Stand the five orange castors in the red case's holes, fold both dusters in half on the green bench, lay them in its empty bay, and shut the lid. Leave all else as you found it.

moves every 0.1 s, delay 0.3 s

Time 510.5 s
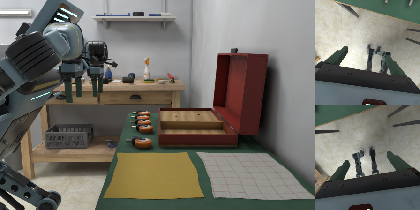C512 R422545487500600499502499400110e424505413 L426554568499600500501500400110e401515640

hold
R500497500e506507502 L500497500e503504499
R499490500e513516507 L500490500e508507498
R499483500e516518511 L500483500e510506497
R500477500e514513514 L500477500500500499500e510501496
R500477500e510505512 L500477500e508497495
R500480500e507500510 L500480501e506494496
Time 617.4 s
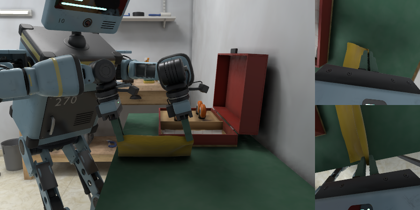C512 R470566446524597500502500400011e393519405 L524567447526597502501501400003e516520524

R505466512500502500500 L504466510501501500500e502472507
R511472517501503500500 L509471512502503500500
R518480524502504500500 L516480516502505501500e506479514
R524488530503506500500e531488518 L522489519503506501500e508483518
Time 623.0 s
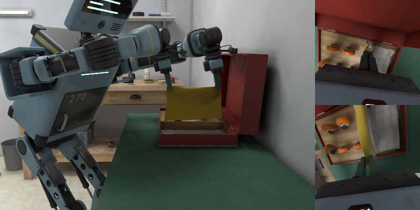C512 R512541527521597512499512401011e456504461 L564542528523596515499515401003e521504590

hold
hold
hold
hold
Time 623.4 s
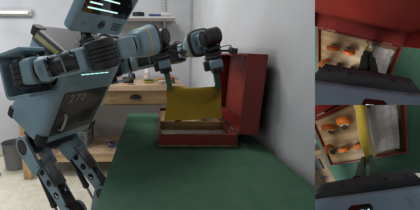C512 R512541527521597512499512401011e456504461 L564542528523596515499515401003e521504590

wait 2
R500504500500500499500 L500504500500500499500
R500508500501500498500 L499509500501500498500
R500514499502500497500 L499515500501500497500
R500520498502501495500 L499520499502501495500
R500525494503501494500 L499525495503501494500
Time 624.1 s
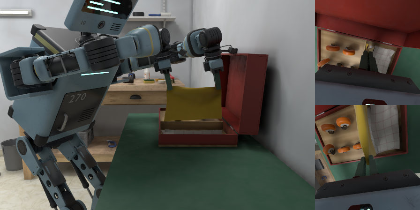C512 R512542527522597512500513401011e455505460 L564543528524596515499515401003e522505590

R500527489504501493500 L499529489504501494500
R500527483505502493500 L499528482504501494500
R500526479505502494500 L499526478504501494500
R499526476505501494500 L499525476505501494500e494507472
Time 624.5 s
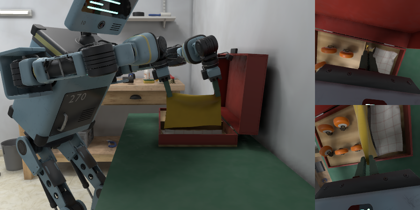C512 R512550526528595515500515401011e454509455 L564551527530594517499518402003e522508591

R499525474505501495500 L499525475505502494500
R500525474504501495500 L500523474504502495500
R500524475503501495500 L500524475503501496500
R500524475503501496500 L500525475503501495500
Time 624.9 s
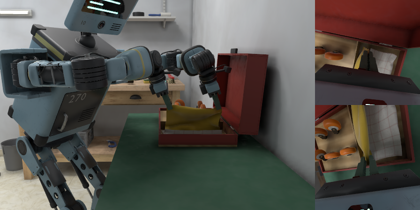C512 R512563516539589522499524403011e446521440 L563564517540589524499526403003e520514577

R500523476504501496500 L500523475504502495500
R500521478503501496500 L500521478503502496500
R499518482502501497500 L500517482502501497500
R500513488502501498500 L500512488502501497500
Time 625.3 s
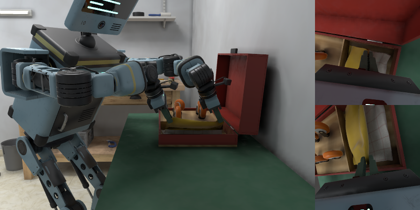C512 R512572506544586525500528404011e439528433 L563573507545585527499530405003e517519567

R500507492501501498514 L500508492501501498522
R500503496
R500501499 L500501499500500500500
hold
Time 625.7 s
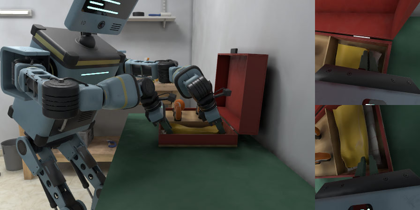C512 R512581498549582528500533405013e432535427 L563581499551581529499535406003e510525555

hold
hold
R500495500 L500495500
R500488501 L500488500
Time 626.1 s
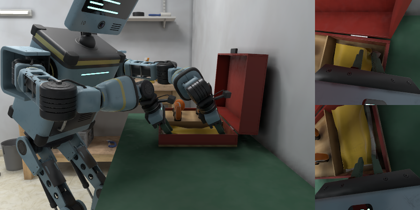C512 R511581497550582528499532405025e431535427 L563582498551581529499535406025e510525554

R500479501 L500479500
R500473501501500500540 L499473500500500500540
R500470500500500500540 L499470500500500500540e501482501
R500470500500500500540e502480499 L500469500500500500540e499481500
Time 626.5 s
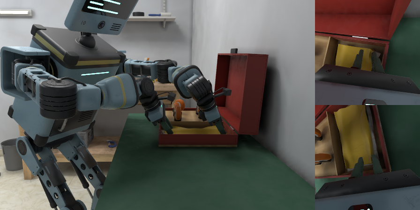C512 R511578497550582528499532405025e432534427 L563578498551581529499535406025e510524555

R500476500500500500530 L500476500500500500540e499485500
R501484499 L500484500500500500540
R501493499 L500493500501500500531
hold
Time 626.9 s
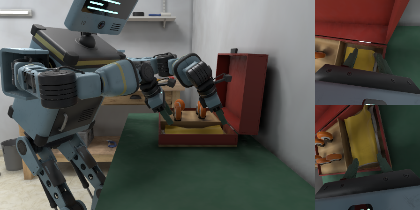C512 R511565497550582528499533406062e432527426 L563565498551581529499535406062e510517555

L500500500500500500500
hold
B499500500
B491499500
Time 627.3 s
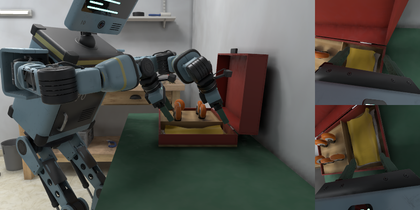C512 R512562497550582528499533406070e432524426 L563562498551581530499535406100e510514555

L500500500 B477496501
B462494501
R495497502 B451492502
B446491502
